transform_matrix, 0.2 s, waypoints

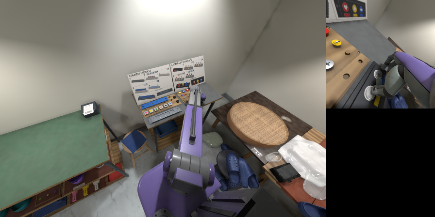R 479 -569 23, 0 -2 -100, -5 -100 2, 13, tips 17 25 104, 17 70 105, 7 36 86, -9 31 79, -18 32 70. Base. Head -31 50. Camera 21 129 814, 54 -33 -77, -52 -85 0
matrix: 0.999 -0.051 -0.004 0.479 -0.051 -0.999 -0.017 -0.569 -0.004 0.017 -1.000 0.023; gripper: 0.013; thumb: 0.017 0.025 0.104; index: 0.017 0.070 0.105; middle: 0.007 0.036 0.086; ring: -0.009 0.031 0.079; little: -0.018 0.032 0.070
base: 0.000 0.000 0.000
head: -0.549 0.879

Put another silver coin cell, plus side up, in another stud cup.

matrix: 0.999 -0.051 -0.004 0.479 -0.051 -0.998 -0.028 -0.570 -0.003 0.028 -1.000 0.044; gripper: 0.012; index: 0.018 0.069 0.105; middle: 0.006 0.036 0.087; ring: -0.009 0.031 0.076
head: -0.549 0.878
